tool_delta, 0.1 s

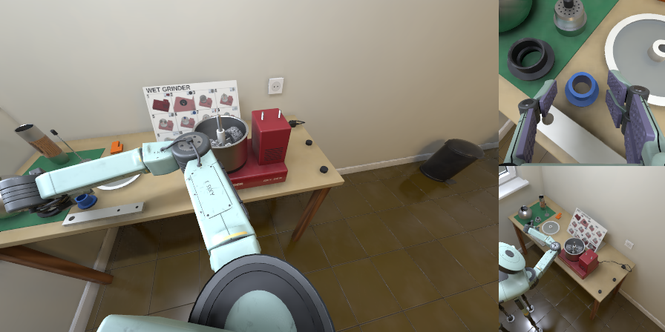R -605 492 319, -48 75 46, 69 0 73, 62. Base. Head 8 47. Camera 1345, 0 73 68, 100 0 0

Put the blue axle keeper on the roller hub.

R493501523 B500500500 E501500
